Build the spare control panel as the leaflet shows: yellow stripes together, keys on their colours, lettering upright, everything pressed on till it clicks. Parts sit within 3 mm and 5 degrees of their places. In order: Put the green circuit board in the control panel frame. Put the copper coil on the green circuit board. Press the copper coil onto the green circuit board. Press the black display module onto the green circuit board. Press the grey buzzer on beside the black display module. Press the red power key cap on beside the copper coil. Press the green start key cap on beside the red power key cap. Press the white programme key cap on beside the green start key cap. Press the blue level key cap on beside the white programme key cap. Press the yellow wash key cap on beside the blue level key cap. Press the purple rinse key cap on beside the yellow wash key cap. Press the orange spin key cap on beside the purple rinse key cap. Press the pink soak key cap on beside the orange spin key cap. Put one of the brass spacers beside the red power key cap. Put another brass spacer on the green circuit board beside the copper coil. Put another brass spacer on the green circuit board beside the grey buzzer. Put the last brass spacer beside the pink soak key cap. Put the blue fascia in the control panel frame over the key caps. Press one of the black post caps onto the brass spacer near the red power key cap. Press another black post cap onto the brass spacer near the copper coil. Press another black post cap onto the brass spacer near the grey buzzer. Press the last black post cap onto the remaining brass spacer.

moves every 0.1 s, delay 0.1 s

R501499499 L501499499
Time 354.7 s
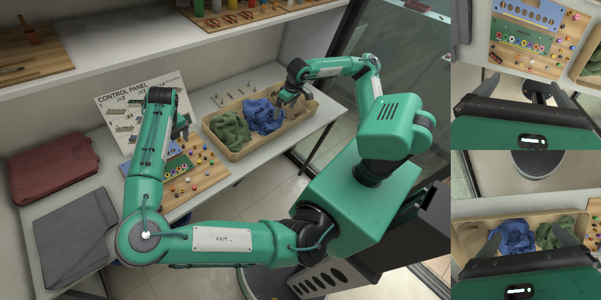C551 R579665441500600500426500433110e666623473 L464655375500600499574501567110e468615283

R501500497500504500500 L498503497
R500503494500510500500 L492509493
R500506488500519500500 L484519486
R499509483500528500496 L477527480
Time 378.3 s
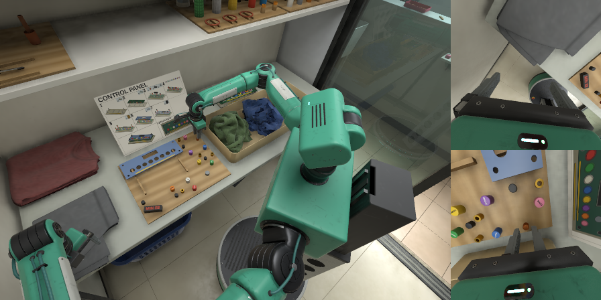C551 R478713443499600500445499584025e560648486 L407683286500600500541500591110e468631215

R502514500
R501513500
R501509500
R501505500
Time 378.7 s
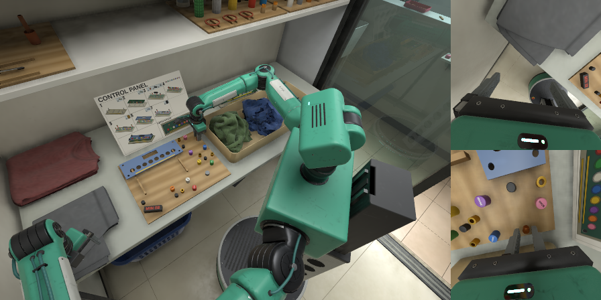C551 R478719443500600500445499584025e560650486 L407683287500600500541500591110e468631215

R501502500
hold
hold
R501499500500500500475
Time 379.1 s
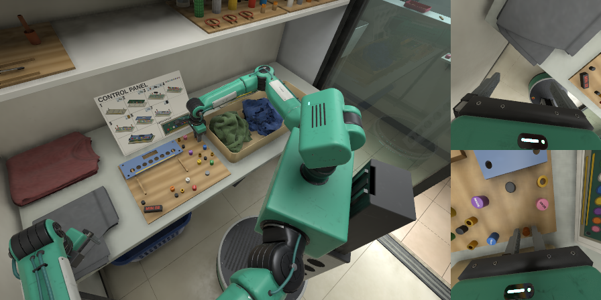C551 R478720443499600500445499584025e560651486 L407683287500600500541500591110e468631215

hold
hold
hold
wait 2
R501487500
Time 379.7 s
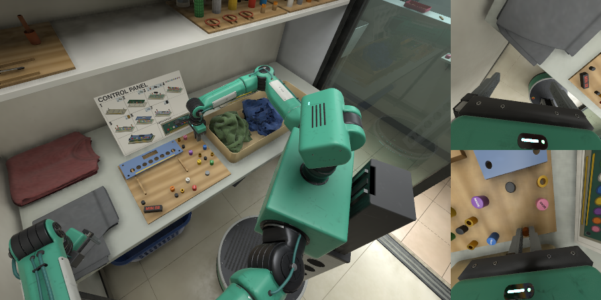C551 R478720443500600500445500584015e560651486 L407683287500600500541500591110e468631215

R501472501e500487500
R501457502e501481500
R502448505e503477500
R504447515
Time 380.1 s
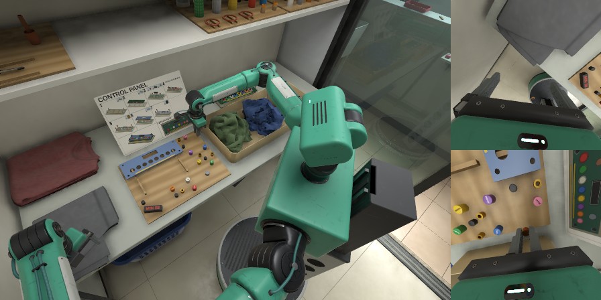C551 R478708444499600500445499584015e561646486 L407683287500600500541500591110e468630215

R504450526
R506465540
R509482551500500499500
R512494557
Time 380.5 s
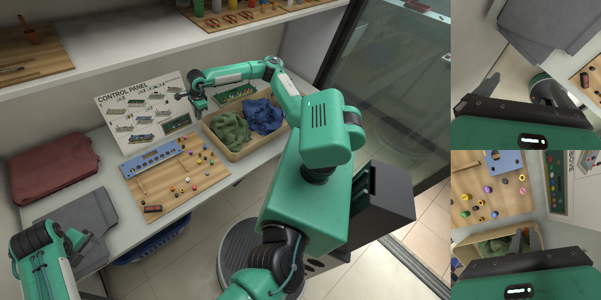C551 R479691453499600500445499584015e566639488 L407683286500600500541500591110e468631215

R513498558e521500505
R516500557
R518500556
R521502554
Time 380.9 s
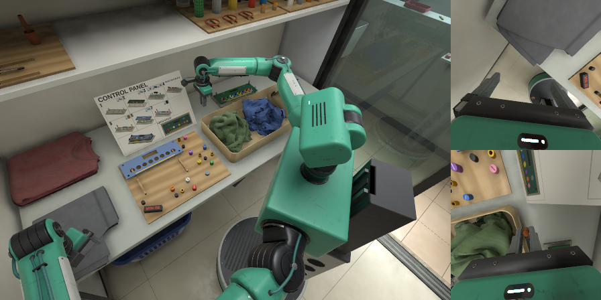C551 R485689480500600500445500584015e576640490 L407683287500600500541500591110e468630215

R523505553
R525508552
R526511552
R526512550
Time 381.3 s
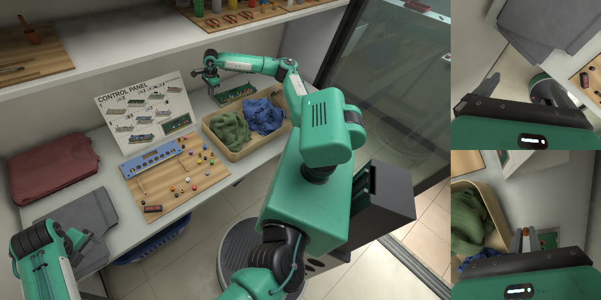C551 R493692500500600500445500584015e586642492 L407683287500600500541500591110e468630215

R527514550e512504501
R527515550e511503500
R527516549e507502500
R525521545e504507500
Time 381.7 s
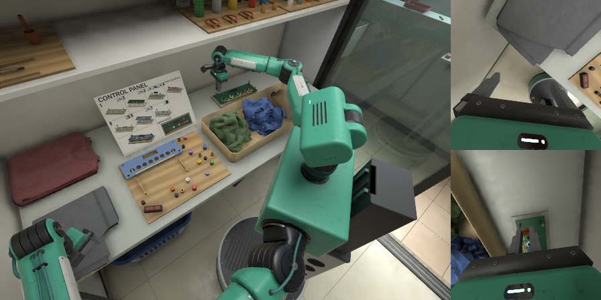C551 R505699524500600500445500584015e592644492 L407683287500600500541500591110e468630215

R521525538e500508500
R514527524
R507523511
R502513502
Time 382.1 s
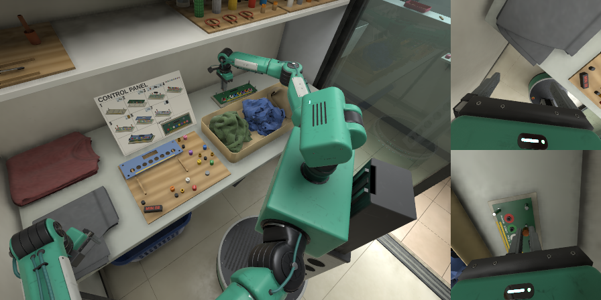C551 R512709538500600500445500584015e594647492 L407683287500600500541500591110e468630215

hold
hold
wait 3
R500499498
hold
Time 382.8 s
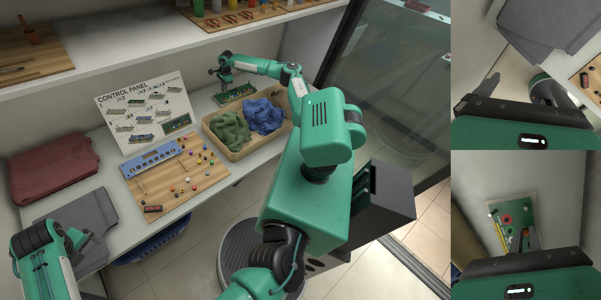C551 R512712538500600500445500584015e594648492 L407683287500600500541500591110e468630215

hold
hold
R500502498
R501506498
R501508498
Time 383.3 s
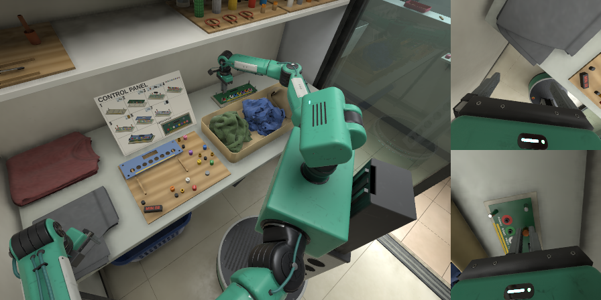C551 R512712538500600500445500584015e593648492 L407683287500600500541500591110e468630215

R501507499
hold
hold
hold
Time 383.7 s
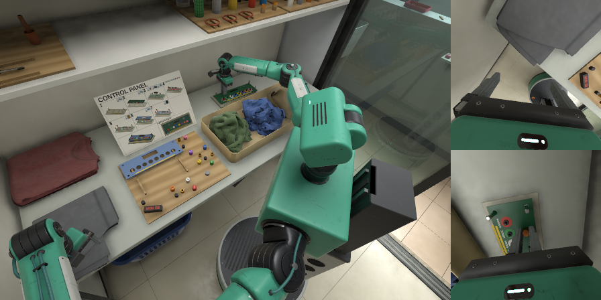C551 R512715538500600501445499584015e593649492 L407683287500600500541500591110e468630215

R501499499
R500496499
hold
hold
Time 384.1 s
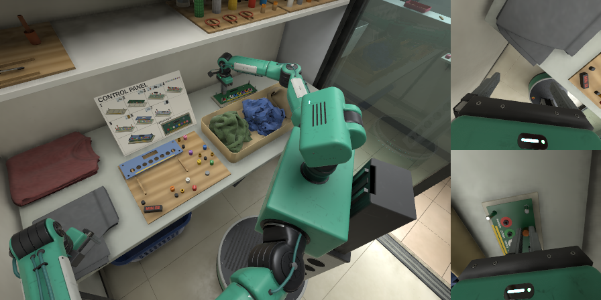C551 R512714538500600500445500584015e593649492 L407683287500600500541500591110e468630215

R501501500
R501503500
hold
hold
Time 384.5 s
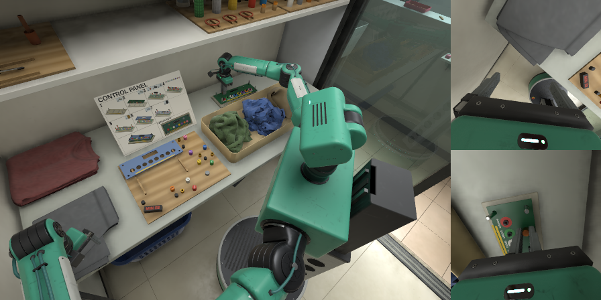C551 R512715538500600500445500584015e593649492 L407683287500600500541500591110e468630215

R501499499
R501495499
hold
hold
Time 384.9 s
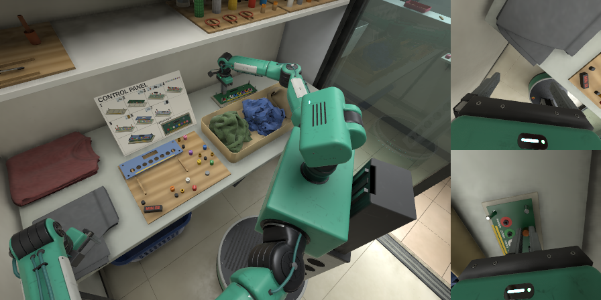C551 R512714538500600500445500584015e593649492 L407683287500600500541500591110e468630215

R500501499
R500503499
R501503499
hold
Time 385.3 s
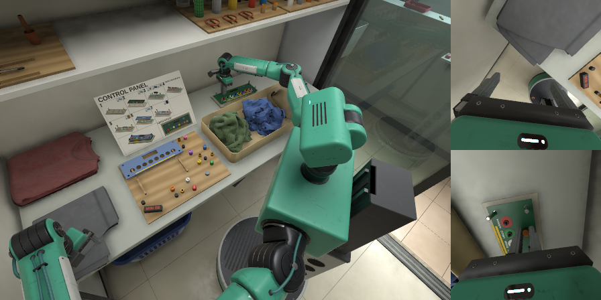C551 R512715538500600500445500584015e593649492 L407683287500600500541500591110e468630215

hold
hold
R500500499
R500502499500500500510
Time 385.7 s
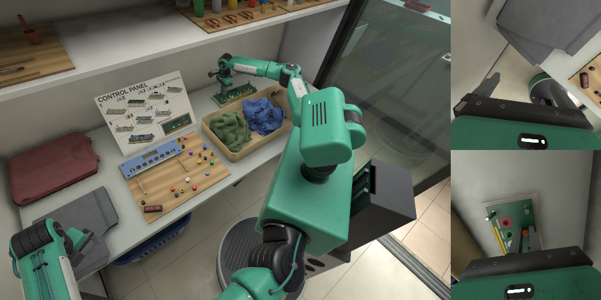C551 R512715538500600500445500584015e593650492 L407683287500600500541500591110e468630215

hold
hold
hold
R502497499
R502492500
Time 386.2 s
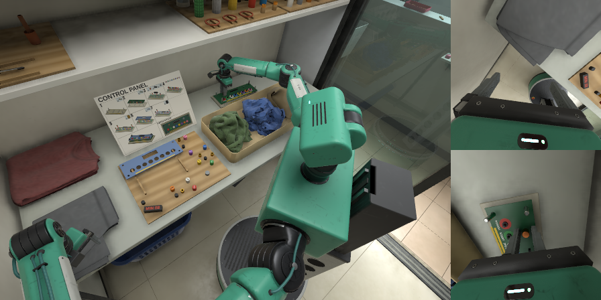C551 R512716538500600500445500584025e593650492 L407683287500600500541500591110e468630215

R501487500
R501489499
R501494499
hold
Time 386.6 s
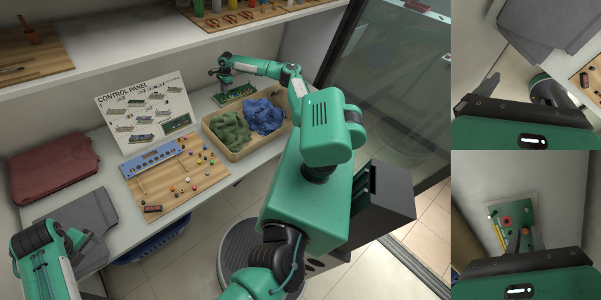C551 R512713538500600500445500584025e594649492 L407683287500600500541500591110e468630215

R500499499500500500475
hold
R501499499
hold
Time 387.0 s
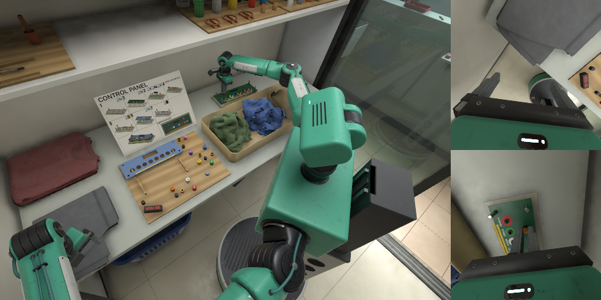C551 R512713538500600500445500584000e593649492 L407683287500600500541500591110e468630215

hold
R501503499
R501507499
R501510499
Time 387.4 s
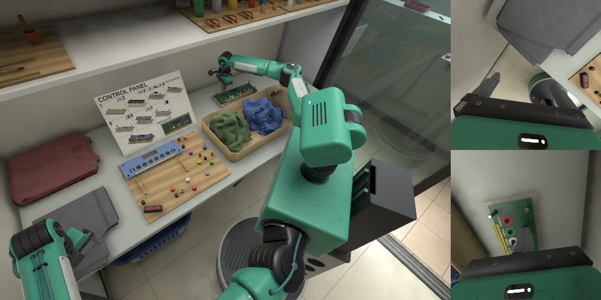C551 R512713538500600500445500584000e594649492 L407683287500600500541500591110e468630215

R501512500
R501512500
hold
hold
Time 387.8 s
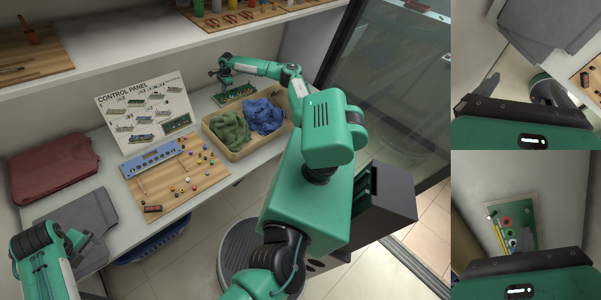C551 R512714538500600501445499584000e593649492 L407683286500600500541500591110e468630215

hold
hold
R501505500
R501497500
R501485500
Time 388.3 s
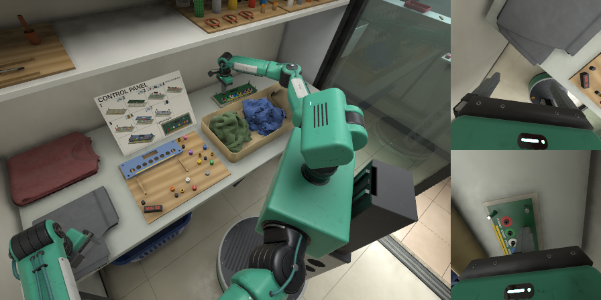C551 R512714538500600500445500584000e593650492 L407684286500600500541500591110e468630215

R500472498500500501510
R496459491500501501507
R491454482500502500505
R481463470500503500500e492487499
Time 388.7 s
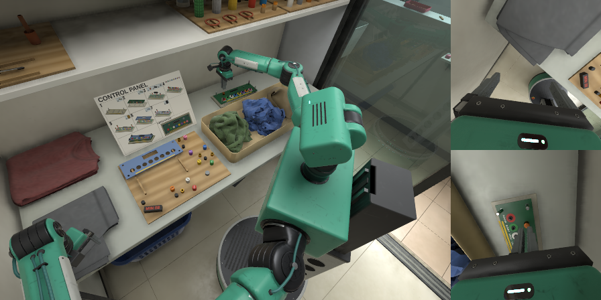C551 R511702536500600500446500584006e594647492 L407683287500600500541500591110e468630215

R474478459500504500503e486490500
R470491452500504499500e484495499
R470497451500503500504e482496499
R470499450500503500500
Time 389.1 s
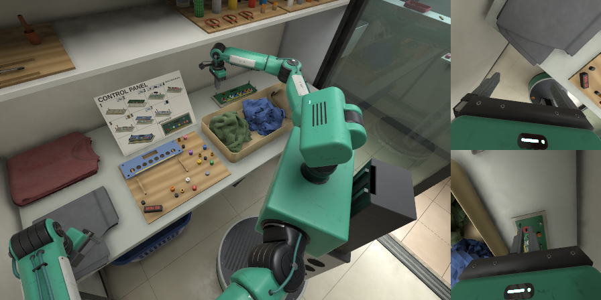C551 R500694519500600501451500587014e590643492 L407683287500600500541500591110e468630215

R470498451499503500503
R471499449499503500500
R472499449500504500503
R473499449500504501500
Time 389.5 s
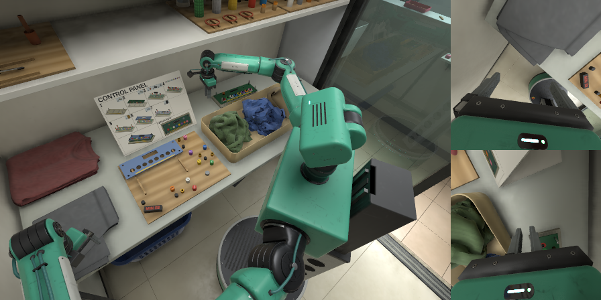C551 R488694498500600500455500589020e582642491 L407683287500600500541500591110e468630215

R474499448500503501504
R476500448499503500500e469495493
R477500447499503500503
R478499447500503500500
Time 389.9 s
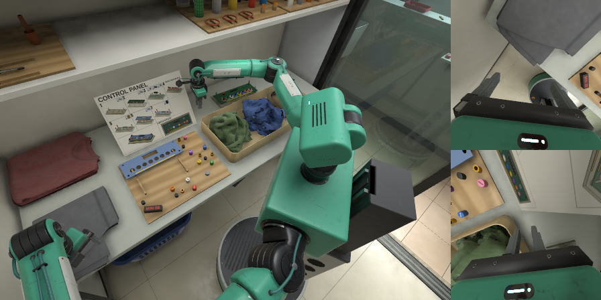C551 R477694476500600500459500591027e571641489 L407683287500600500541500591110e468630215

R479499446500503500504
R480500445500504500500
R482501446500504501500
R483502445500503501500
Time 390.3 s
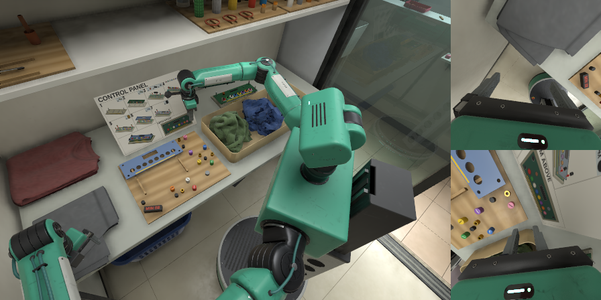C551 R468694454500600501464500593031e558640485 L407683287500600500541500591110e468630215

R484502445499503500500e465499483
R485503445499503500500e463498480
R485504445500503500500e465498479
R486506445500503501500
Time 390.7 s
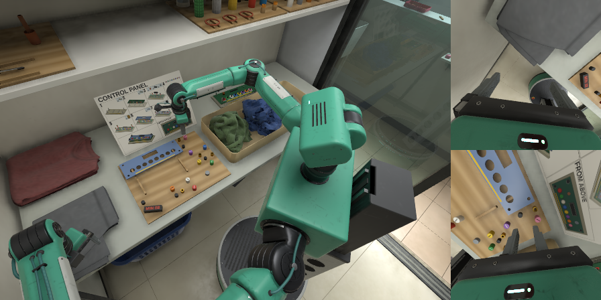C551 R461695431500600500468500595031e544639478 L407683286500600500541500591110e468630215

R486506445500504501500
R487506445499504500500
R487506445499503500500
R488507445500503500500
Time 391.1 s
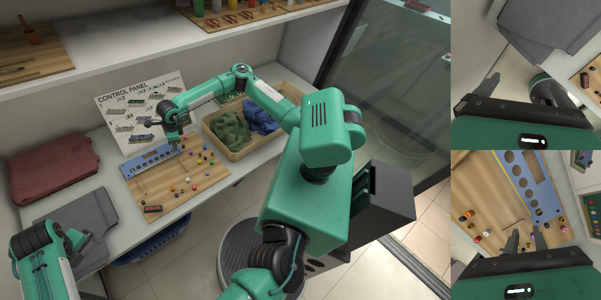C551 R455698407500600500473500596031e529640468 L407683286500600500541500591110e468630215

R488508445500503501500
R488508445500503501500
R488507445500503501500e470502461
R488507445500504500500
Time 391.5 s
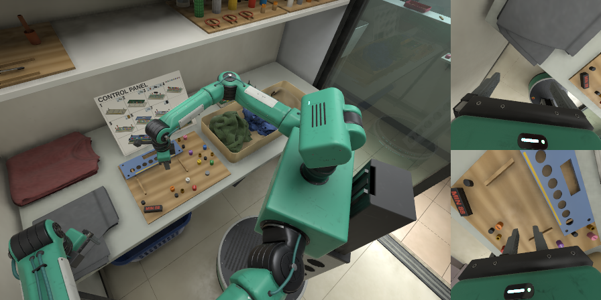C551 R449702384500600500478500597031e515642453 L407683286500600500541500591110e468630215

R488507445500504500500
R488507445499503501500
R488507446499503501500
R489510447500503501500
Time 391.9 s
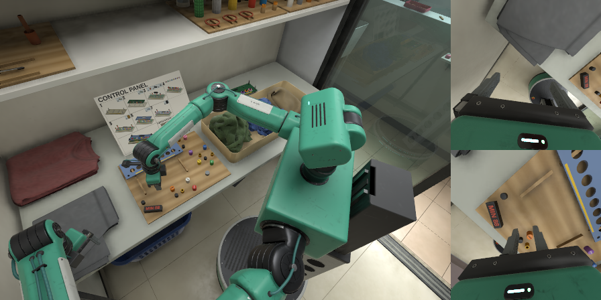C551 R444705364500600500482500598031e504643435 L407684286500600500541500591110e468630215

R490513452500503500500
R493516466500502501500
R497517482499502501500
R500511494
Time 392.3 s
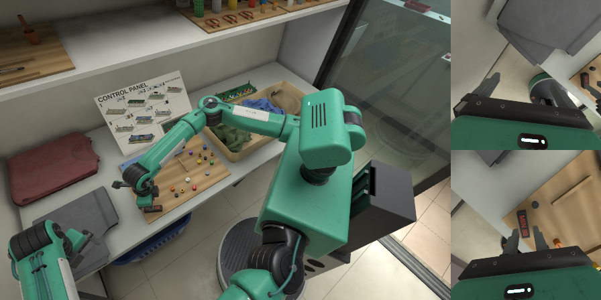C551 R440711343500600501486499599031e497646417 L407684286500600500541500591110e468630215

R501503499
hold
hold
hold
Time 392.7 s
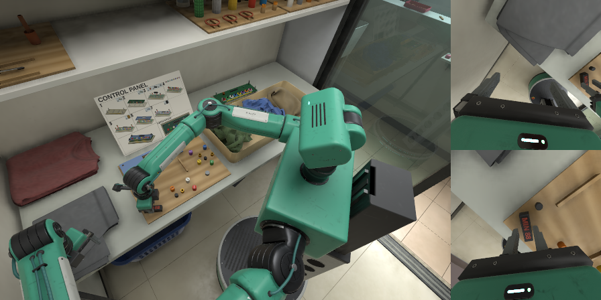C551 R440713342500600500487500599031e497648416 L407683286500600500541500591110e468630215

hold
R502499502
hold
R502499502
hold
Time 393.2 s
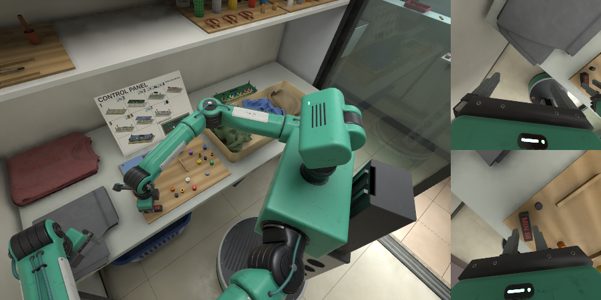C551 R440714343500600500487500599031e497648416 L407683286500600500541500591110e468630215

hold
hold
R502503500
R502508500
R502512500
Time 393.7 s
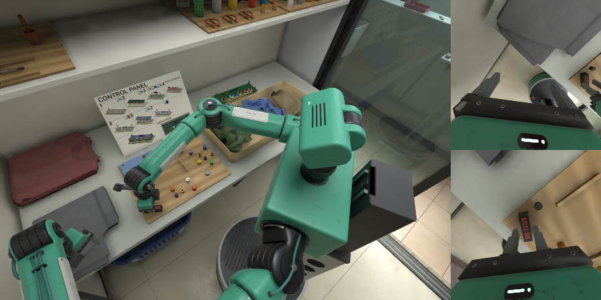C551 R440715343500600500487500599031e497649416 L407683286500600500541500591110e468630215

R502513501
R502510501
R501505500
R501501500
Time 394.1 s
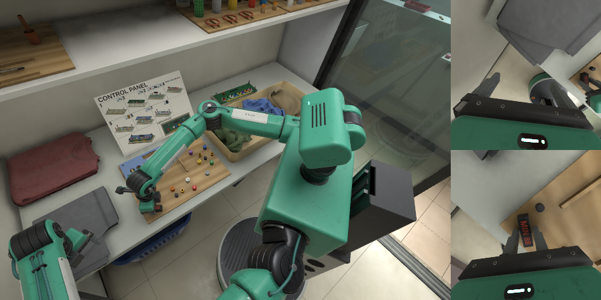C551 R440719343500600500487500599031e497651416 L407683286500600500541500591110e468630215

hold
R502499501500500500469
hold
hold
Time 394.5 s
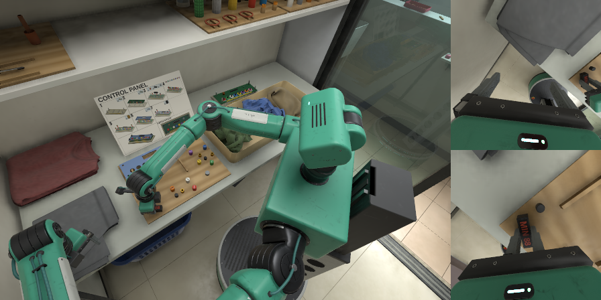C551 R440720343500600500487500599021e497652416 L407683286500600500541500591110e468630215

R501499500
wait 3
R501487500
R501473501
R501458507
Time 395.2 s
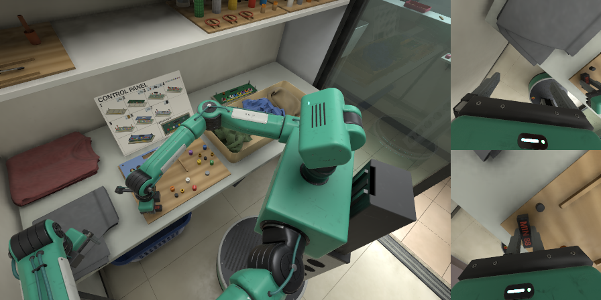C551 R440717343500600500487500599021e497651416 L407684286500600500541500591110e468630215

R502451515500498500500
R501456530500497500500
R501469544500497500500
R500484555500497500500
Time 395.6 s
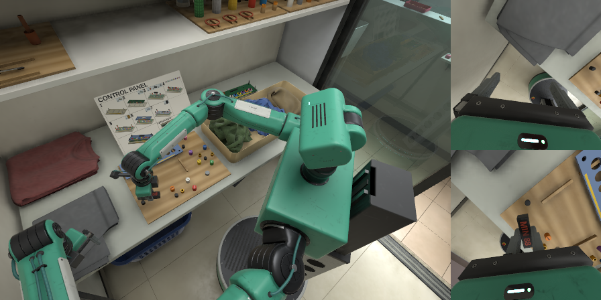C551 R440699351500600500484500599021e499641422 L407683286500600500541500591110e468630215

R500493558500497500500 L501499501
R501498559501497499500
R501499558501497499500
R502499558500497500500
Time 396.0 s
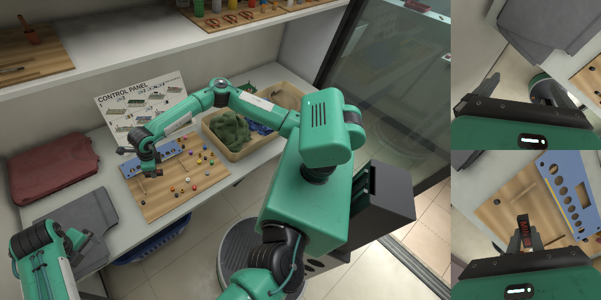C551 R439697372500600500481500598021e506639438 L407684287500600500541500591110e468630215

R503499559500497500500
R505499560500497500500
R507499558500497500500
R510499558500497500500
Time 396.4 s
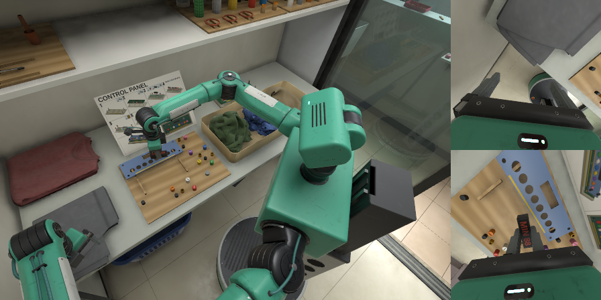C551 R440696400500600500476500597021e515640452 L407684286500600500541500591110e468630215

R512499558500497500500
R515499557500497500500
R517499556500497500500e529500526
R520499556501497500500e531498525
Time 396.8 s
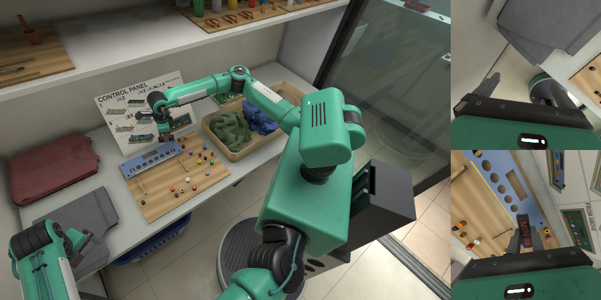C551 R445696423500600500471500596021e526641465 L407684286500600500541500591110e468630215

R523499555501497500500
R525500553500497500500
R527500553500497500500
R529500552500497500500
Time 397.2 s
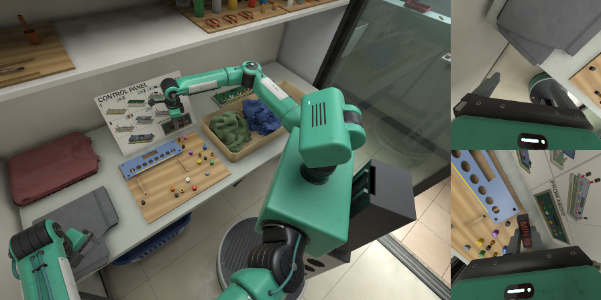C551 R454697446500600500467500594021e540641476 L407684286500600500541500591110e468630215

R531500551500497500500
R532501550500497500500
R533501549500497499500
R534501548500497499500e535501512
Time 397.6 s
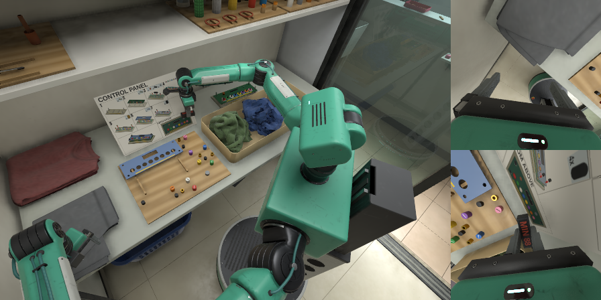C551 R466697468499600500463500593021e556643485 L407683287500600500541500591110e468630215

R534501547500497500500e533499510
R536502547500497500500
R537502546500497500500
R537502546500497500500
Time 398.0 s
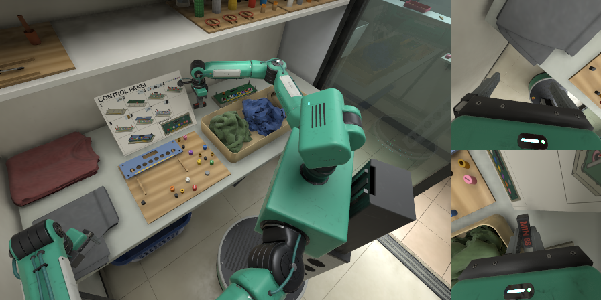C551 R480698488500600500459500591021e572643490 L407683287500600500541500591110e468631215

R537502545501497500500
R538502545501497500500
R538502545500497500500
R538502545500497500500e525500501
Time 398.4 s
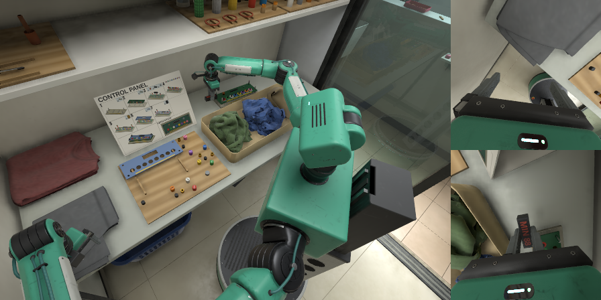C551 R495699507500600500454500589021e586645492 L407683287500600500541500591110e468631215

R537502545500497500500
R537502545501497500500
R538503544501497500500
R538502544500497500500
